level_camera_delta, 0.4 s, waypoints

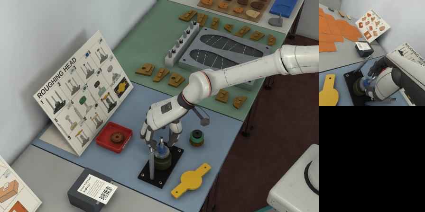R 10 1221 949, -1 100 0, -99 -1 -13, 34, tips 21 39 176, 33 94 178, 8 95 178, -14 56 91, -30 55 83. Base. Camera 1350, 0 73 68, 100 0 0

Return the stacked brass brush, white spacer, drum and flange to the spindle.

R503433502500501499514t500491500i500510500m501509499r500501502l501500501 B500500500
